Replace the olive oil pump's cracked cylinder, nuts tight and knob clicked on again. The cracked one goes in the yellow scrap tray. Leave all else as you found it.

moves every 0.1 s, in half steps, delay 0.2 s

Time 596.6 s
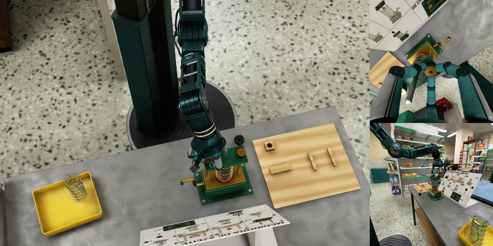C561 R508860420500600501461499592021t500480651i516509651m484509651e499811502

hold
R501498499500500500500
hold
Rt500507497i490494495m511494495
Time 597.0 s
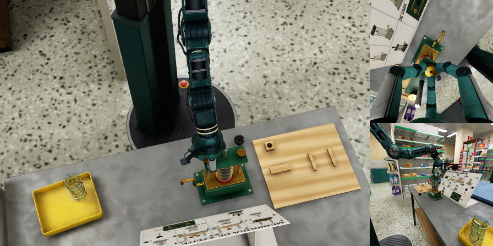C561 R508860420500600500477500597021t500481651i516509651m484509651e500811503

R500500497500498500500t500502499i498499499m503498499
R500500497500484500500t500499500i501500500m499500500
R500500500501444501500
R500500500503406500500
R499502499501388499500
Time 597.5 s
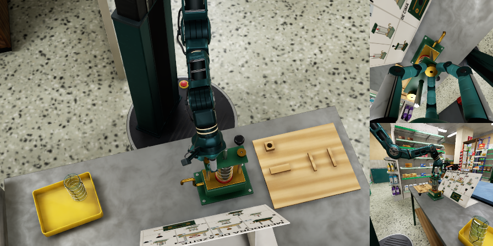C561 R508860420499600500461500592025t500479651i518510651m482510652e499811502

R500500500500386497500
R500500500501386499500
R500498500501400499500t500501501i502501501m499501501
R501498501500442497500t500498501i501501501m500500501
